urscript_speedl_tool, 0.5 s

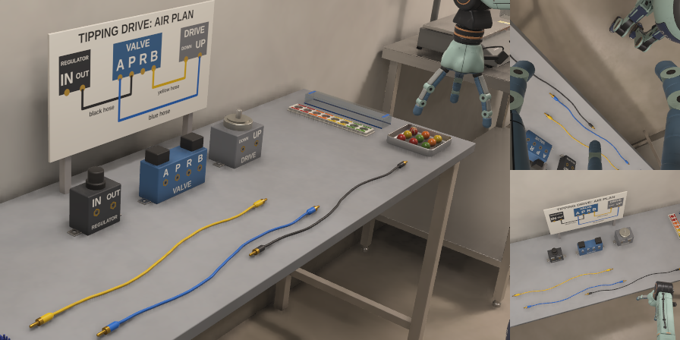R 476 582 1695, 0 100 0, -25 0 -97, 142, tips 0 -82 147, 71 41 147, -71 41 147. Base. Camera 1769, 4 41 91, 100 -9 0

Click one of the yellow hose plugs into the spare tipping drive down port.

speedl(in_tool([0.000, 0.000, 0.000, 0.00, 0.00, 0.00]), a=5)
rq_move(0)
set_thumb([0.000, 0.000, 0.000])
set_index([0.000, 0.000, 0.000])
set_middle([0.000, 0.000, 0.000])
set_base([0.214, -0.058, -0.003])
